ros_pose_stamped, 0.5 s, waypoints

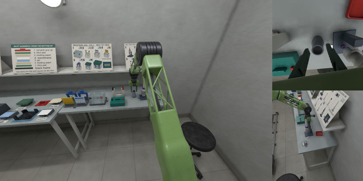R 948 113 879, 0 0 -100, 13 -99 0, 52. Base. Camera 29 185 1447, 85 -9 -52, -11 -99 0
pose: {position: {x: 0.9482, y: 0.1132, z: 0.8792}, orientation: {x: -0.998, y: -0.063, z: -0.002, w: 0.001}}
gripper: {position: 0.0517}
base: {forward: 0.0000, left: 0.0000, turn_left: 0.000}

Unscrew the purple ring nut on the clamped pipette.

pose: {position: {x: 0.9078, y: 0.0981, z: 0.9307}, orientation: {x: -0.993, y: -0.059, z: -0.101, w: 0.006}}
gripper: {position: 0.0461}
base: {forward: 0.0000, left: -0.0005, turn_left: 0.000}
